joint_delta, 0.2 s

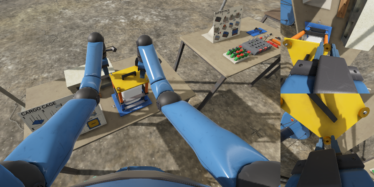R joints -18 53 59 1 -111 -61, 671 -16 326, 1 2 -100, 98 -17 1, 26. L joints 1 53 57 0 -110 115, 704 226 320, 0 0 -100, 90 44 0, 26. Torso joints 714. Base. Head 0 54. Camera 104 0 910, 58 0 -81, 0 -100 0

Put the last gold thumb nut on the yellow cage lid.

R498506482497504461474 L500500500500500500474 B500500500
